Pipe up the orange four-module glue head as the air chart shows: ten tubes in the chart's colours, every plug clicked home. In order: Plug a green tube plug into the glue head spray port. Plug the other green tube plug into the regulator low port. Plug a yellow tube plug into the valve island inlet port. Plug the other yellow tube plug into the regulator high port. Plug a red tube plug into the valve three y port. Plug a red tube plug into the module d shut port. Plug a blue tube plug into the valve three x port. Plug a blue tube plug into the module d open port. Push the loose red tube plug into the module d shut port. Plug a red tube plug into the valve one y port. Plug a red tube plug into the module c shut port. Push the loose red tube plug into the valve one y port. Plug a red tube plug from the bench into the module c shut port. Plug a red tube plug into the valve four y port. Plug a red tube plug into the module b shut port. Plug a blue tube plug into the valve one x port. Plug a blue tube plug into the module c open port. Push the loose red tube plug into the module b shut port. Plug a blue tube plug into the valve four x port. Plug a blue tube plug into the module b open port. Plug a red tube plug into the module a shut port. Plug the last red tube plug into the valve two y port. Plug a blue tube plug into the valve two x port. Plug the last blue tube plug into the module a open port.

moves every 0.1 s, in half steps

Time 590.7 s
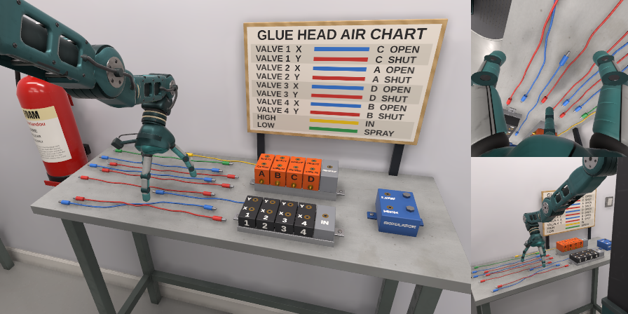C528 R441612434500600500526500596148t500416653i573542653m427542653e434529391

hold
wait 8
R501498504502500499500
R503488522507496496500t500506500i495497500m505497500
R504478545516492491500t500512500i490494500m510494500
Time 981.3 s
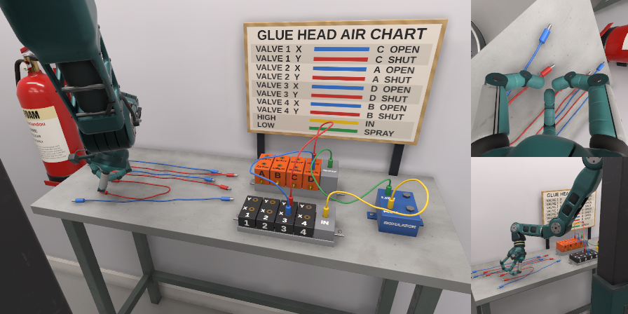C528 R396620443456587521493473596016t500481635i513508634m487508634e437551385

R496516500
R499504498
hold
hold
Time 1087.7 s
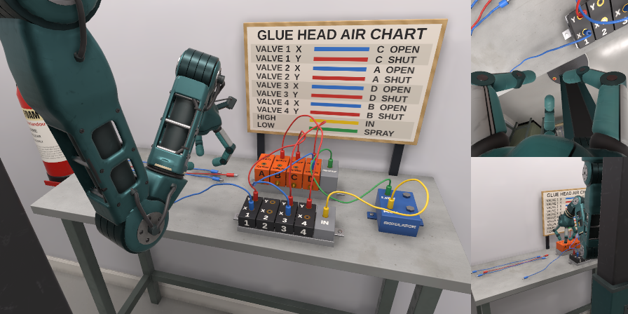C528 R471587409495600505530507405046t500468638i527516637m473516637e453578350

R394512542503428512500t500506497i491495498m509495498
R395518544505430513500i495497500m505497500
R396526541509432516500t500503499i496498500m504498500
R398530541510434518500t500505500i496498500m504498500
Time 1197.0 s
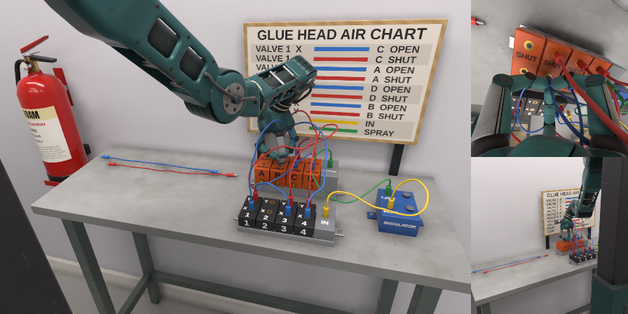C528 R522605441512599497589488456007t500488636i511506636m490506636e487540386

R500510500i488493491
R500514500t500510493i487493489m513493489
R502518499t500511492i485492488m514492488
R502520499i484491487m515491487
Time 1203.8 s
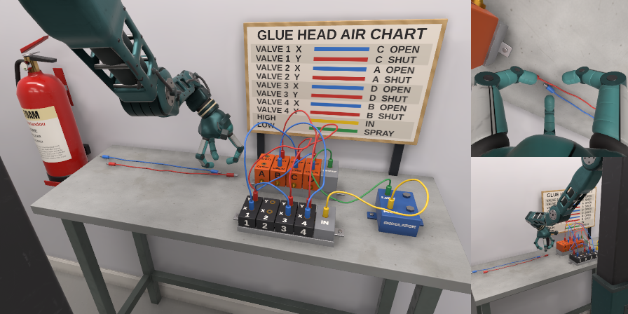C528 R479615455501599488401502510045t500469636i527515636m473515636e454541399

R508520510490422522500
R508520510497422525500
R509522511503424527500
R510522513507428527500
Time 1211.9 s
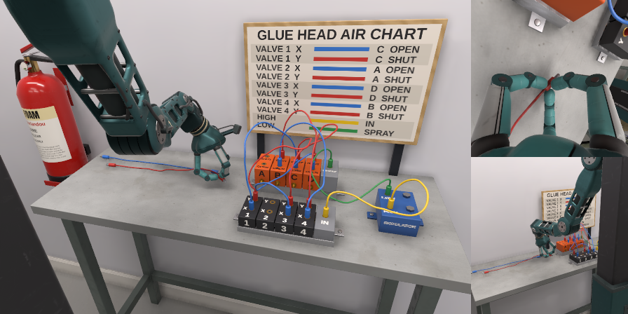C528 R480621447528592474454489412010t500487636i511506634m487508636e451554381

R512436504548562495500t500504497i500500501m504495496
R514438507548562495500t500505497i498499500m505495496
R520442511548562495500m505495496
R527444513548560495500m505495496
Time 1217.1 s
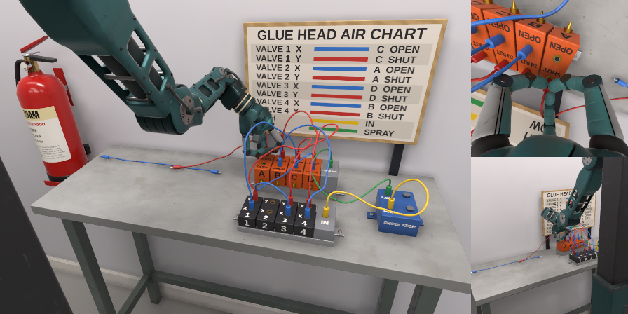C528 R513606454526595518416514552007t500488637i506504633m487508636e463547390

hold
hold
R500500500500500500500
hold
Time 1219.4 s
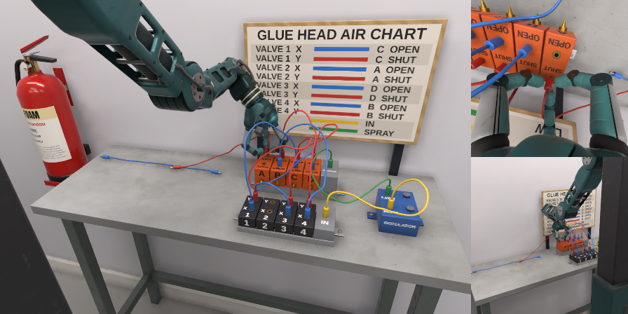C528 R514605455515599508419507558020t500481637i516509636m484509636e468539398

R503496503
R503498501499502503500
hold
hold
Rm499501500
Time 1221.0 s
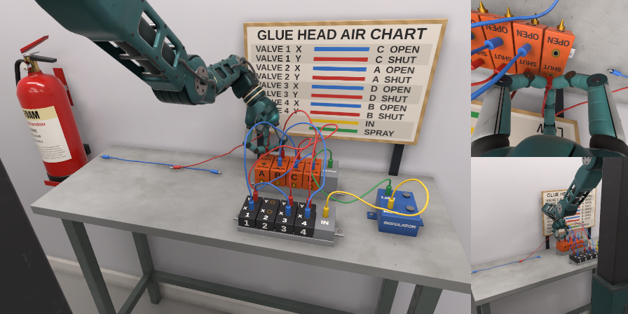C528 R514605455513599507419506559012t500486637i512507636m487508637e470537400

Ri496498500
Ri496497500
Ri496497500
Ri496497500
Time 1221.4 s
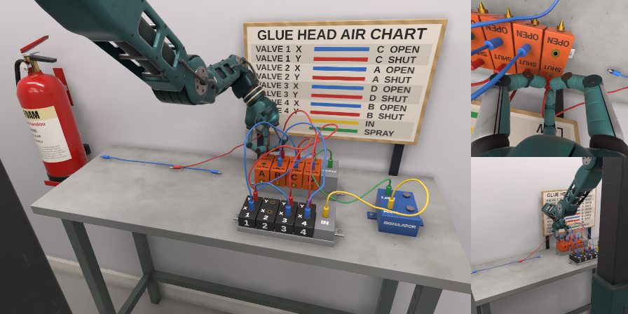C528 R514605455512599507419506559010t500485637i508505637m486508636e470537400

Rt500502499i497499498m503498499
Rt500507496i493496494m508495495
Rt500510494i489493489m513493491
R503500501
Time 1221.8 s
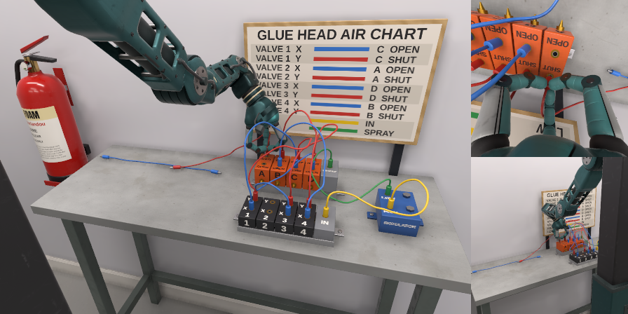C528 R514605455512599507419506559007t500487636i507504636m488507636e470537400

R503502501t500510493i487492488m513492490
R503506501t500511492i485492487m515492488
R502510499t500513491i484491485m516491487
R502514499i484491486
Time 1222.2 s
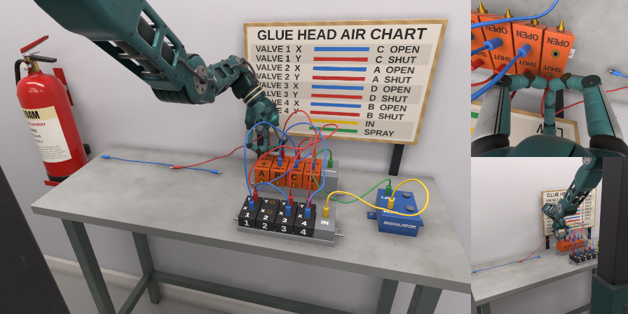C528 R514605455513599507419506559007t500487636i507504635m488507636e470536401

R500518500
R500522500
R500526500
R502528499
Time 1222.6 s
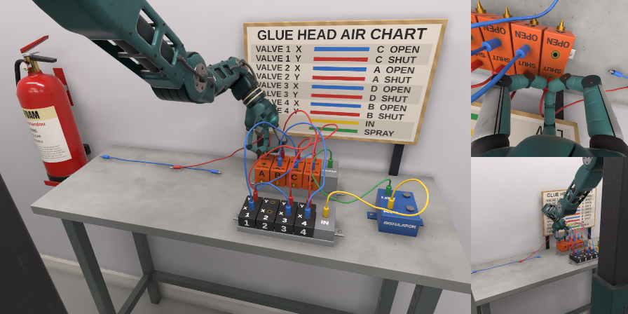C528 R514606455513599508419506559007t500486636i506503632m487507636e470536401

R502528499
R502530499i486492491
hold
hold
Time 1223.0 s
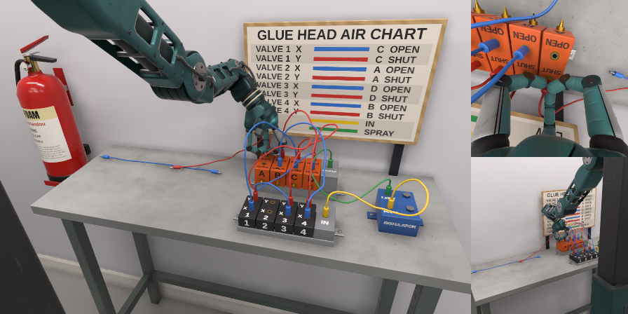C528 R514607455514599508419507559006t500486636i505503629m487507636e470535402

Ri487493495
R503524501
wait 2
R503518501
R503512501
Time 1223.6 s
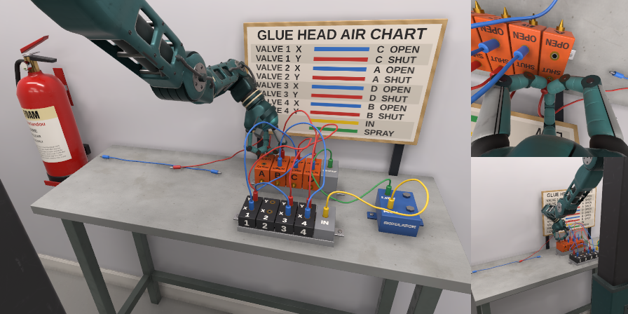C528 R514607455514599508419507559006t500486637i505503629m487507636e470536402

R503506501
R503500501
R503500501t500509493i493496498m512493490
Rt500501497i504502503m503498496
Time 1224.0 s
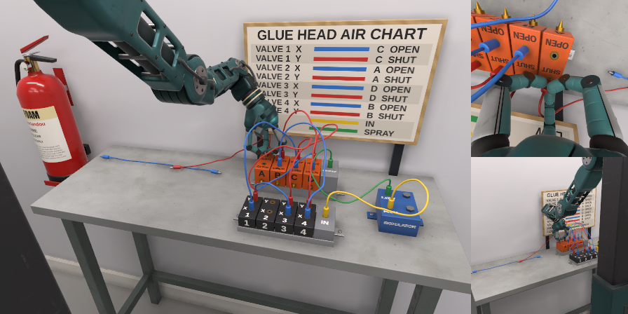C528 R513607455513599507419506559006t500486637i504502631m487507637e469537401

Rt500496499i511506505m497502499
Rt500495500i513507506m496502500
Rt500495500m495503500
Ri505503502m496502501
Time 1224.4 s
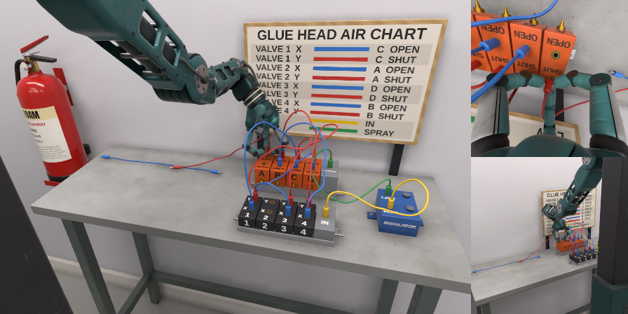C528 R514607455513599507419506559020t500481637i516509636m484509636e470536401

Rt500499500
R499498498
R500494500t500501500
R503492501
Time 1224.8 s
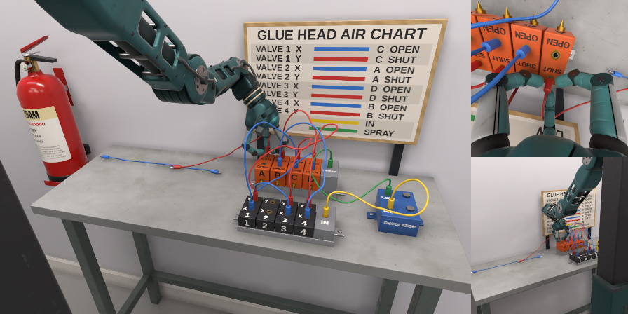C528 R514606455512599507419506559022t500481637i517510637m483510636e470536401

hold
R501498502
Rm500500501
hold
Rm501500500
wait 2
Rm501500500
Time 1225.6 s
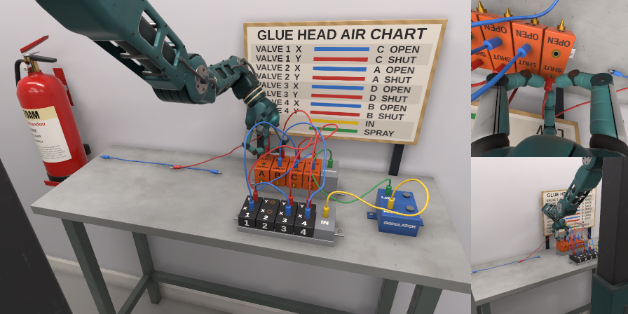C528 R514606455512599507419506559021t500481636i517510637m484509637e470536401

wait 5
Rm500500499
hold
hold
hold
R504500505
R506502508m499501501
R505500507
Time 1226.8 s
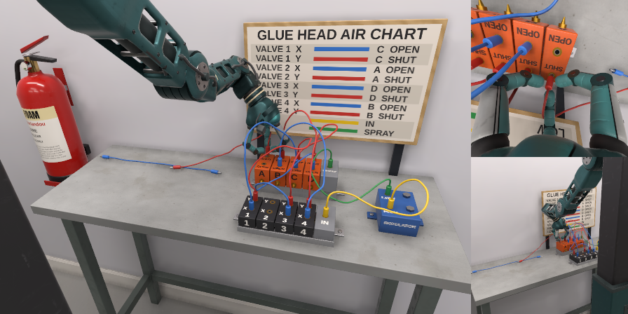C528 R515606456512599507419506559021t500481636i517510637m484509636e470535402

hold
hold
R501500502
hold
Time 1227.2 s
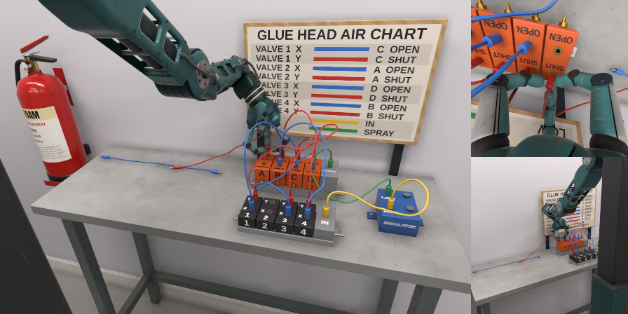C528 R515606456512599507419506559021t500481636i517510637m484509636e471534403

hold
R500500500
hold
Rm499501501
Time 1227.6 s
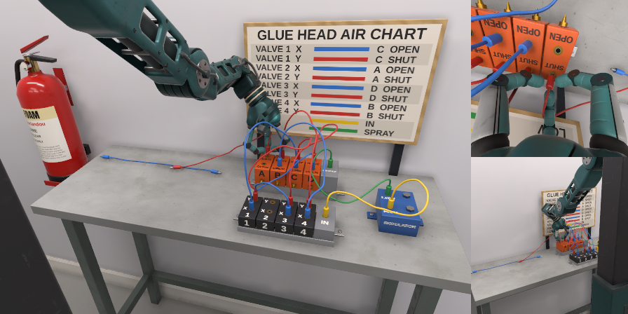C528 R515606456512599507419506559021t500481636i517510637m484509637e471534403

Rt500499500
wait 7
Rt500500501
Rm499501500
hold
Rt500501500
hold
hold
hold
Rt500500499m500500499
hold
hold
hold
Rm500500501
Rt500499500
hold
hold
hold
hold
hold
Rt500500501
hold
Rm499501501
hold
hold
hold
hold
Rm499500500
hold
Rt500500499
Rm499500499
hold
hold
hold
hold
Rm500500501
Rt500500501
hold
hold
hold
hold
hold
hold
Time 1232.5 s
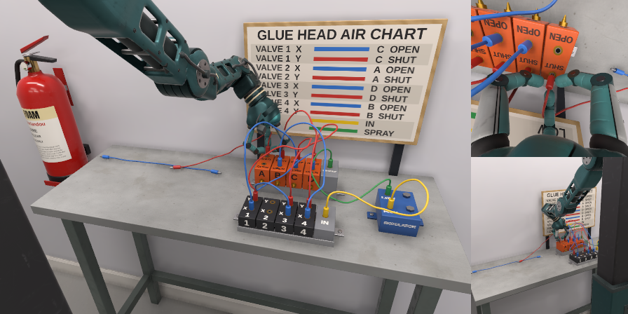C528 R515606456513599507419506559021t500481637i517510637m484509637e471534403

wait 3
Rt500501499
Rt500503499i498499500m502499500
Rt500505500i496497500m504498500
Rm504497500
Rt500504500i495497500m504497500
Rt500504500i495497500m504497500
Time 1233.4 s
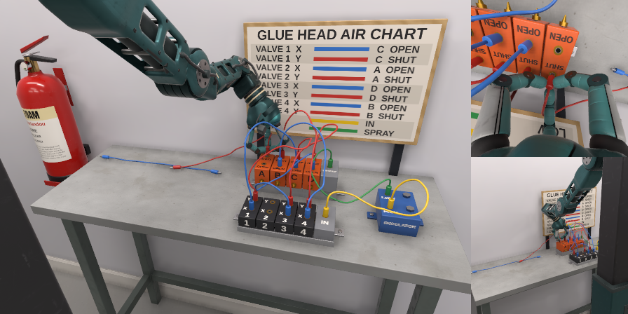C528 R515606456512599507419506559012t500486637i513508637m488507637e471534403

Rt500499500i499500500m504497500
Rt500500499i499499499m501500500
Rt500505496i492495494m507496495
Rt500510493i487492490m511494490
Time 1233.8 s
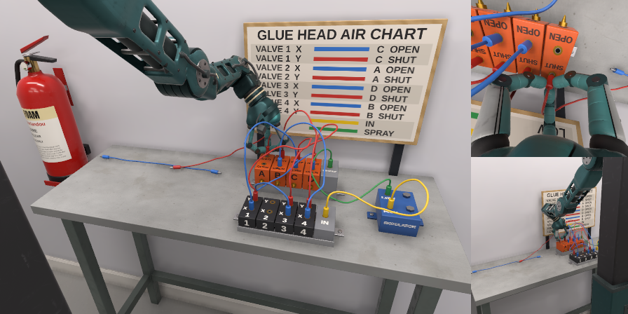C528 R515606456512599507419506559010t500486637i513507637m490506637e471534403

Rt500511493i485491489m513493489
Rt500511493i484491488m513492489
Rt500512492i482490486m514492488
Ri482489485m515491487
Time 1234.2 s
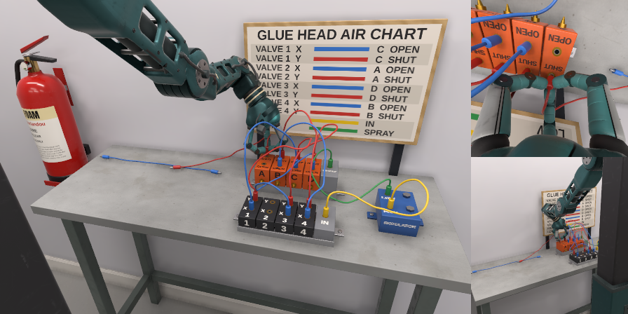C528 R514606456512599507419506559007t500488636i512507637m492505635e471534403

Rt500512491
hold
hold
R501502502
R500506500
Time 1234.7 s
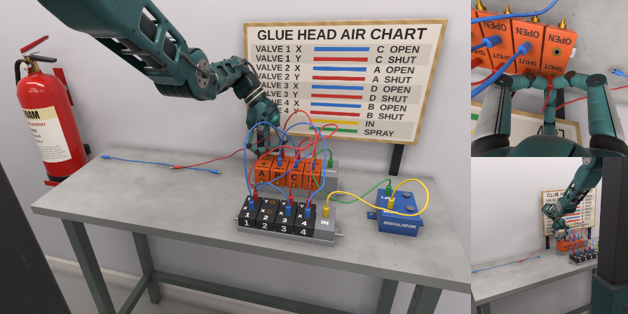C528 R514606456512599506419506559007t500488636i512507637m492505635e471534402

R500508500
R501512502
R503514501
R503518501
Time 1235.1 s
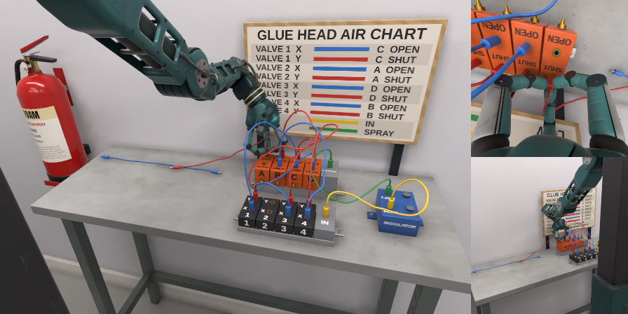C528 R514607456513599507419506559007t500488635i512507637m492505635e471534403

R503520501
R501522502
R503526501
R503524501
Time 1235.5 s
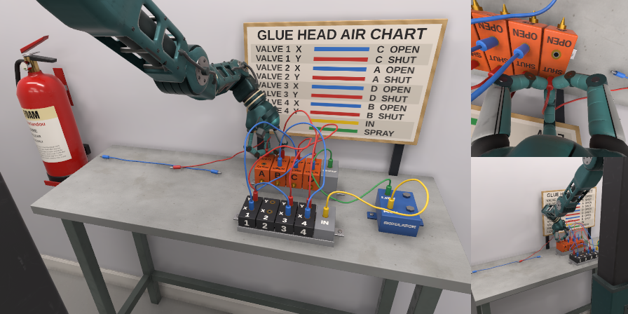C528 R514608456513599507419506559007t500488635i512507636m492505635e471533404

hold
hold
R500512500
R500502500t500514491i480488484m516491486
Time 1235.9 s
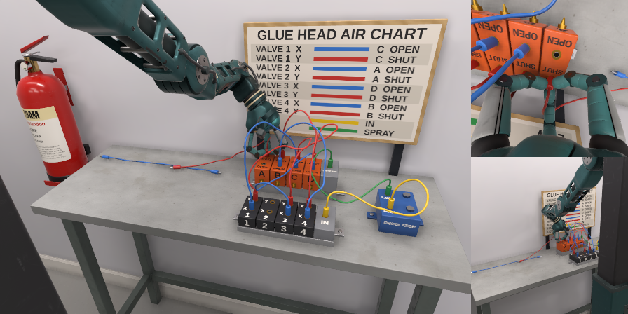C528 R514608455513599507419506559007t500488635i512507636m492505635e471533403

R500502500t500509494i485492489m511494491
R500502500t500499498i497498496m499500498
Rt500492501i505503499m491505501
Rt500490502i507504500m489506502
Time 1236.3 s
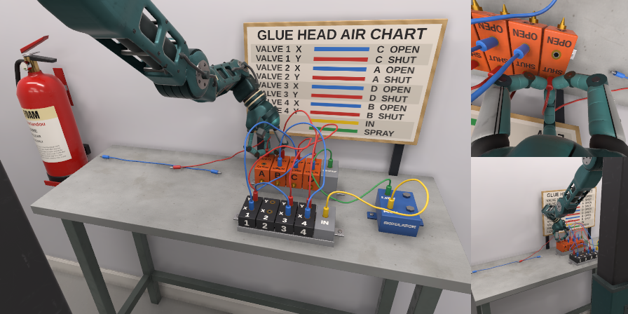C528 R514608455512599507419506559010t500486635i512507635m490506634e470535402

Rt500491502i508505501m489507503
R500500500t500496501i504502501m491505502
Rt500498500m494504501
R500498500t500497500i501501500m494503500
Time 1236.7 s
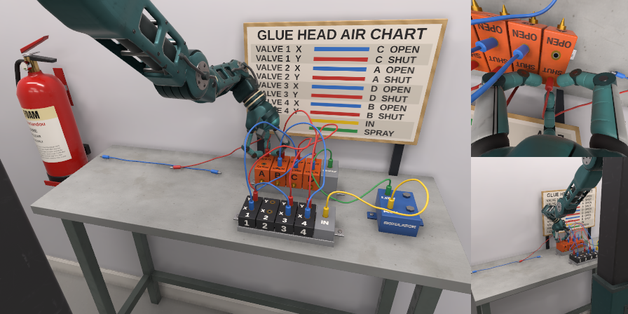C528 R514608455513599507419506559029t500478637i519511636m479512637e470535402

R499490498i502501500m494503500
R498480496t500498500
R493472499
R486470502m499501501
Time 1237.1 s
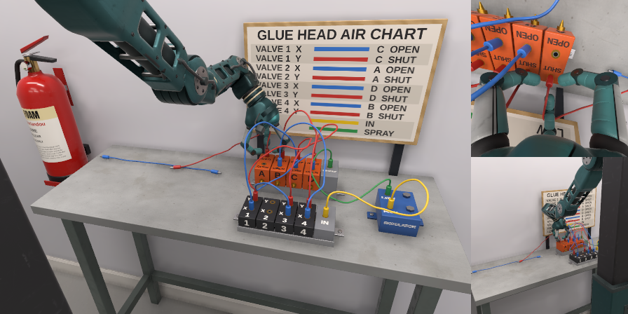C528 R514605455513599507419506559035t500475637i521512636m475514636e469537400

R478472505m500500501
R471476503t500501500m502499500
R462478503500500500500m504498500
R452478500504500498500
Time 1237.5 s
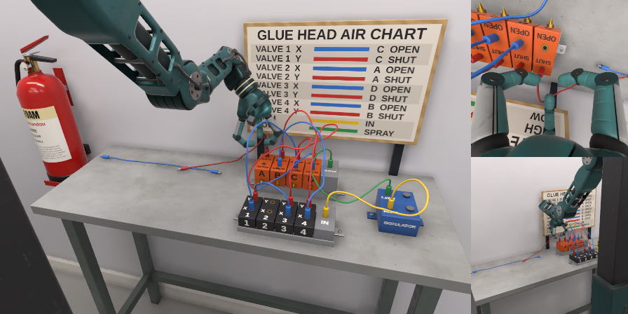C528 R508599456513599507419506559034t500476637i521512636m476514637e466539399

R446484490506500498500
R440490480506498498500
R421492472507486501500
R403488471509470505500
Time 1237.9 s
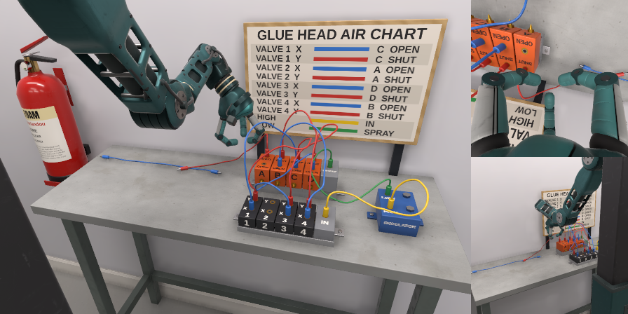C528 R495596453513598512417504556032t500476637i521512636m478512637e458547391

R391490478504450509500
R388494491499438513500
R390504511500430515500
R394516527504430516500
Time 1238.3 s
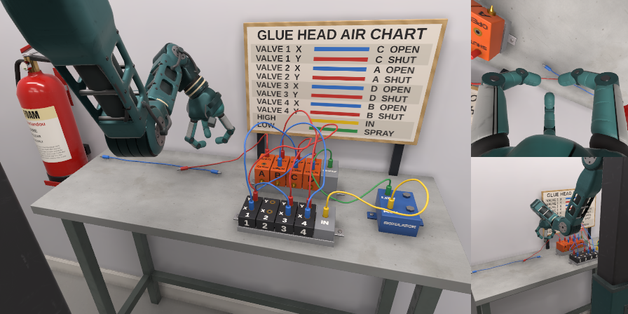C528 R471595451499599517402496518032t500476637i521512636m478512637e450554380

R400526542506430515500
R407534552509430516500
R414544560509430516500
R424554562509432516500
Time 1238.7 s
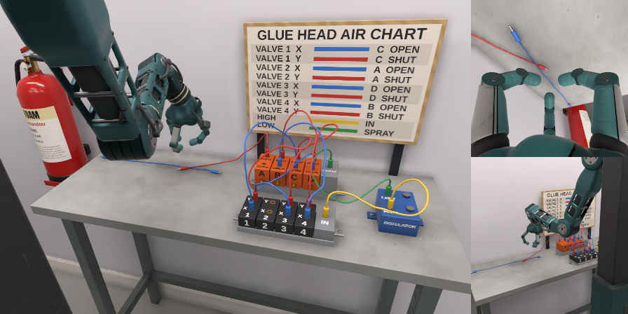C528 R451602460480597516406486468032t500476637i521512636m478512637e447554380

R434566565508438514500
R444572563507450512500
R460562549506470508500
R475544532
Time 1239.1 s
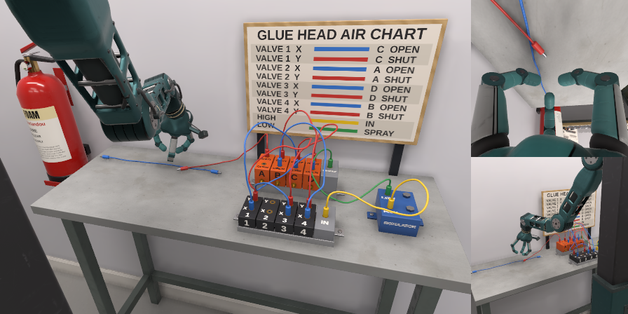C528 R439615472468594510425481436032t500476637i521512636m478512637e446549390

R489522515
hold
hold
hold
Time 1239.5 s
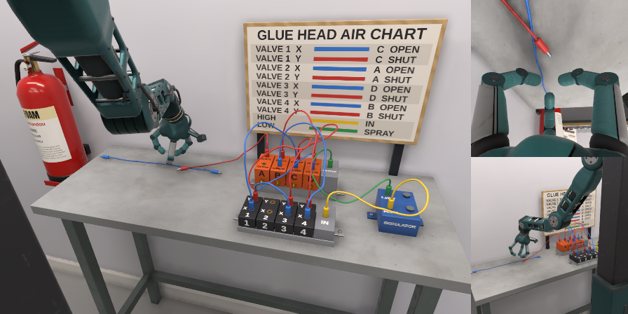C528 R437618474467594511426481436032t500476637i521512636m478512637e446547392

hold
hold
R511514500
R522528500
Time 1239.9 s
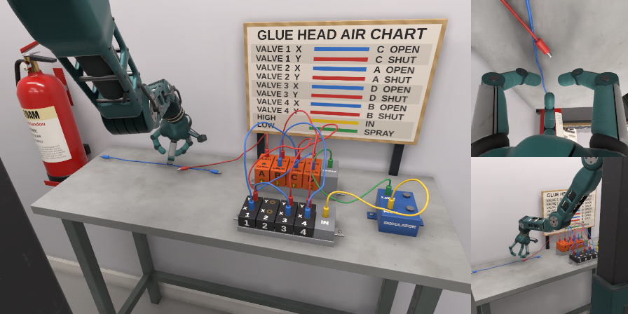C528 R438619474467594511425481436032t500476637i521512636m478512637e446547392

R528534499502500499500
R526530500
R516528498
R506522500
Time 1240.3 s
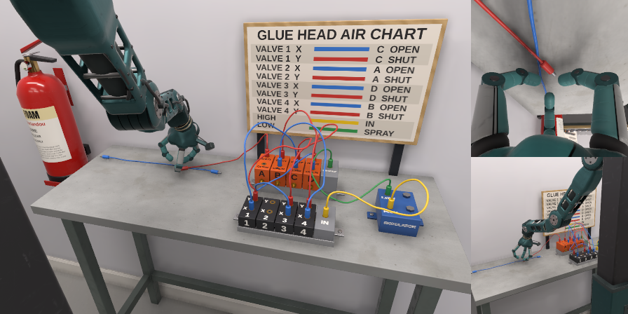C528 R443626474468594511426482436032t500476637i521512636m478512637e448546394

R500516500
R500510500
R499504492
R499500483499500498500
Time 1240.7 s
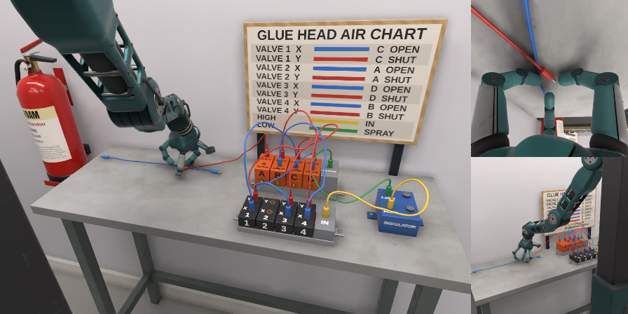C528 R443628474468594511425482436032t500476637i521512636m478512637e448546394

R496500476497500499500
R493500473
R490500472496498502500
R489500468494498500500
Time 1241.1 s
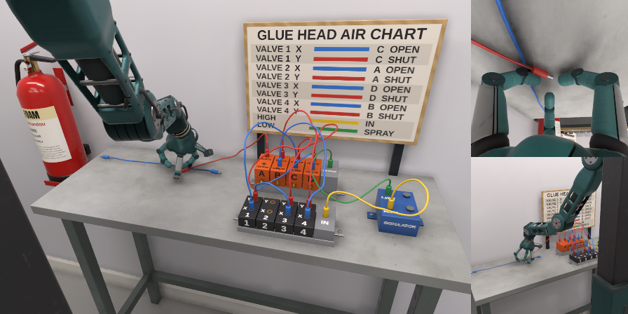C528 R442628468468594510426481436032t500476637i521512636m478512637e447550388

R489502463
R489504459496500500500
R491504452494500500500
R492502449494498500500
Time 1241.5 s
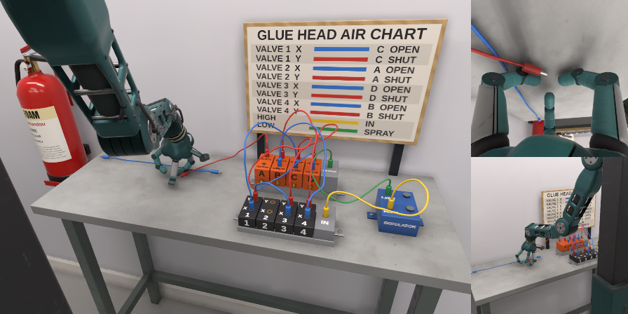C528 R440628461468595507426480436032t500476637i521512636m478512637e447554381

R494502448494498500500
R495500448494498500500
R495500448494500500500
R497500447493500499500
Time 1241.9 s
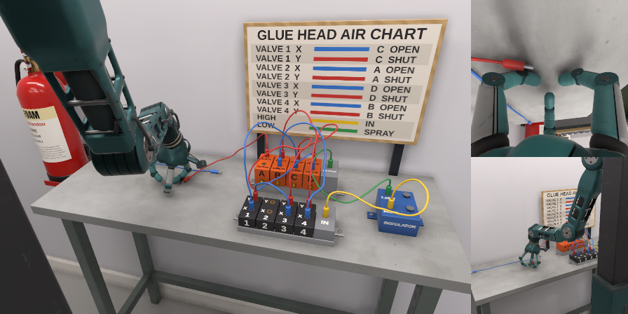C528 R438628449468595502426477437032t500476637i521512636m478512637e447558371

R502500447493498499500
R504500448
R505500450496500500500
R506500452495500498500
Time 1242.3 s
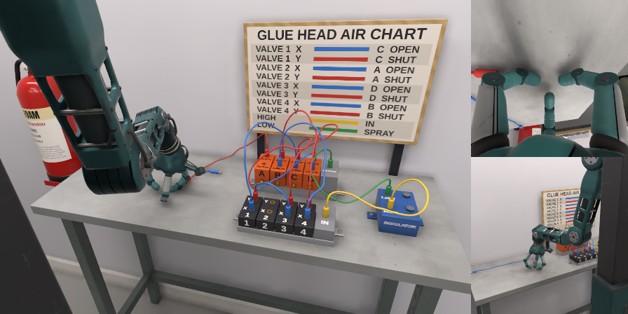C528 R439628438469595499426475437032t500476637i521512636m478512637e447561362

R507500460495500498500
R506498467496498500500
R501486482
R497474499497500499500
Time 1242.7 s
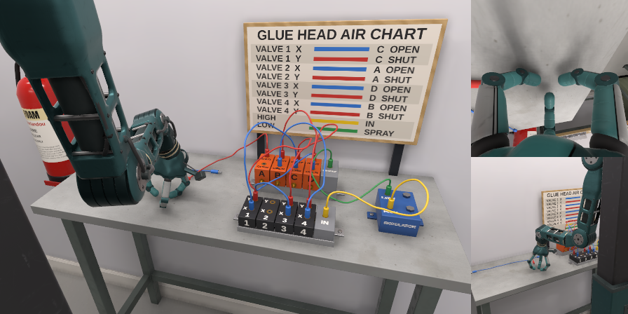C528 R440627431470595496427474437032t500476637i521512636m478512637e447562356

R499464507496506500500
R503460507493512499500
R507468506481530497500
R509480507469546493500
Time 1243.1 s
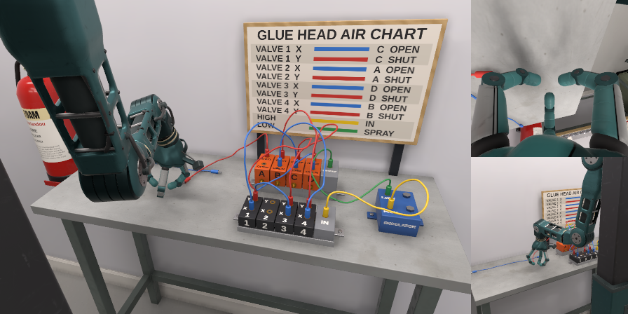C528 R440620432470595493420471447032t500476637i521512636m478512637e447561361

R514492507464554491500
R518500508464556491500
R522506506464556491500
R524508505465556493500
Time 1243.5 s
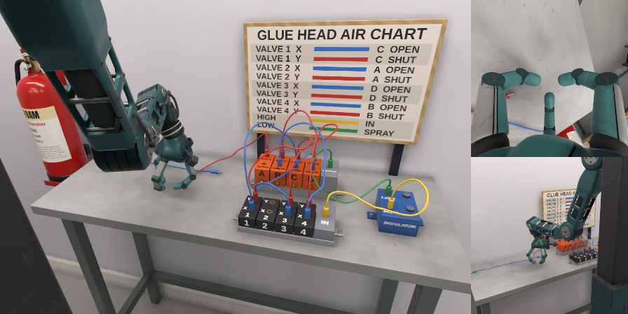C528 R444620433470593480406468491032t500476637i521512636m478512637e447556376

R526512504465556493500
R526514504466552492500
R521510504474538494500
R514508503483524496500
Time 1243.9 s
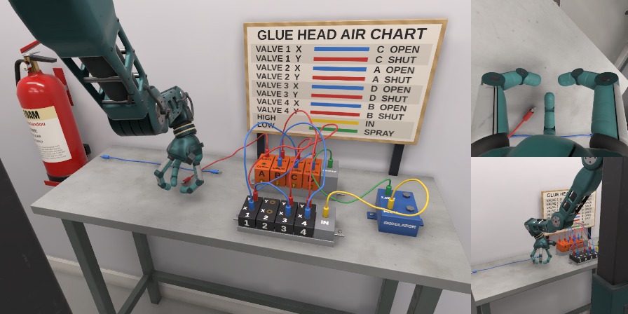C528 R448622433466589471408475531032t500476637i521512636m478512637e450547392

R506504500492512497500
R501502497497504499500
R499500498
hold
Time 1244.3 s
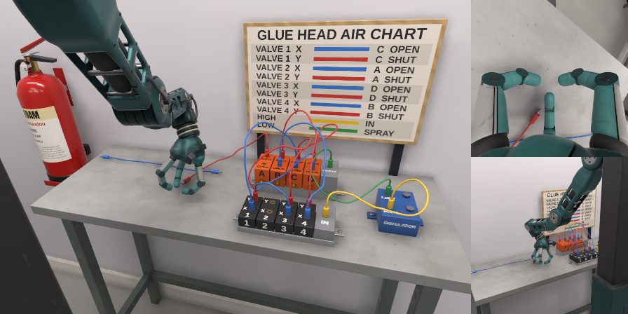C528 R449622433465588470410477537032t500476637i521512636m478512637e451545396

R502498504
R504486520500496500500
R509468537500492500500t500502500i498499500m503498500
R512448560502484499500t500501499i497498499m503498498
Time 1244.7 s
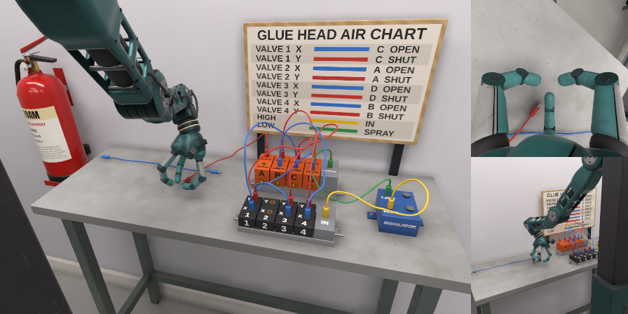C528 R450619437465588469409477535031t500476637i521512636m479512637e451541399

R514432570502478499500t500507496i490494494m511494493
R514418570502474499500t500503500i498499500m502499500
R513412562502472499500t500505497i493496496m507496496
R511406552502474499500t500498502i503502503m497502503
